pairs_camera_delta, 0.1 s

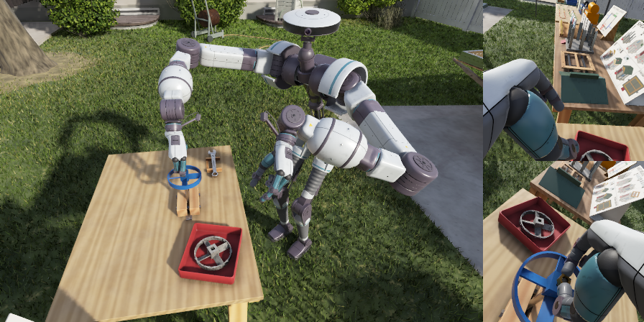R -238 45 1161, -1 80 59, 11 59 -80, 3, tips 24 40 133, 28 73 136, 9 54 81. L 57 90 909, -60 75 27, -37 -56 74, 34, tips 22 -21 153, 21 -95 154, 9 -54 93. Base. Camera 1786, 1 -81 -59

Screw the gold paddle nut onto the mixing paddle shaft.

R: position x=+0 y=-2 z=+0 rotation rx=-0.8 ry=+12.1 rz=+8.9 grip=-3 thumb thumb_x=+1 thumb_y=+9 thumb_z=-3 index index_x=+1 index_y=-10 index_z=-5 middle middle_x=+0 middle_y=+0 middle_z=-2 | L: position x=+0 y=+0 z=+0 grip=+1 thumb thumb_x=+0 thumb_y=+0 thumb_z=+0 index index_x=+0 index_y=+0 index_z=+0 middle middle_x=+0 middle_y=+0 middle_z=+0 | base forward=+0 left=+0 turn_left=+0.0
